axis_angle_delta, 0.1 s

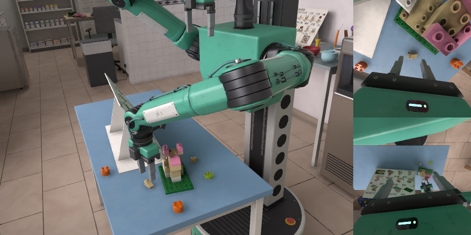R 259 -5 467, 0 0 -100, 0 100 0, 110. L 561 81 54, -1 0 -100, -11 99 0, 48. Base. Camera 899 838 645, -47 -77 -43, -83 55 -6

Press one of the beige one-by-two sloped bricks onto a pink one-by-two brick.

right position: 0.0 0.0 0.0
left position: 0.0 0.0 -0.4; rotation: -0.32 -0.19 0.93 0.8
base: 0.0 0.0 0.0
